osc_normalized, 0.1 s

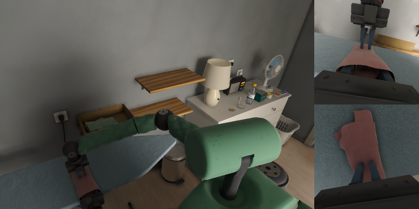R 727 296 20, 0 -10 -100, 0 -100 10, 19. L 645 288 -2, 100 0 0, 0 -100 0, 56. Base. Camera -119 344 975, 72 -45 -53, -50 -86 4

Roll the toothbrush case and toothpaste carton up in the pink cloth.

[0.000, 0.000, 0.000, 0.000, 0.000, 0.000, 0.66, 0.000, 0.000, 0.000, 0.000, 0.000, 0.000, -0.29, 0.000, 0.000, 0.000]
